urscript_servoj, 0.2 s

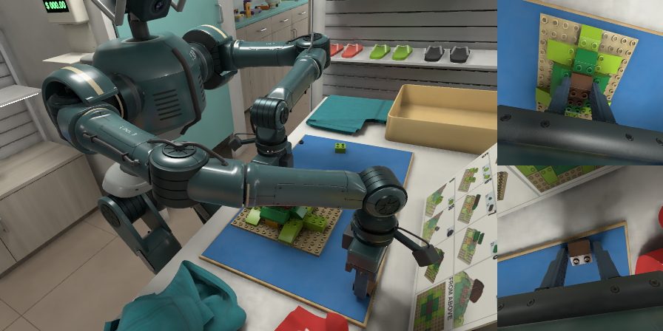R joints 84 13 -96 43 -89 81 -145, 619 -142 31, 0 1 -100, -7 -100 0, 40. L joints 93 11 -99 101 -89 81 -90, 377 -29 76, 0 0 -100, 1 100 0, 30. Torso joints 344. Base. Camera 668 -559 543, -47 70 -53, 86 51 -9
servoj([1.4666, 0.2222, -1.6676, 0.7573, -1.5479, 1.4145, -2.5358]) # right
rq_move(161) # right
servoj([1.6198, 0.1915, -1.7307, 1.7696, -1.5540, 1.4089, -1.5789]) # left
rq_move(185) # left
set_torso([0.344])
set_base([0.000, 0.000, 0.0000])

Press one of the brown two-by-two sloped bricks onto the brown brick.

servoj([1.4675, 0.2219, -1.6673, 0.7561, -1.5476, 1.4153, -2.5368]) # right
servoj([1.6166, 0.1895, -1.7318, 1.7629, -1.5510, 1.4093, -1.5841]) # left
rq_move(254) # left
set_base([0.000, 0.000, 0.0001])
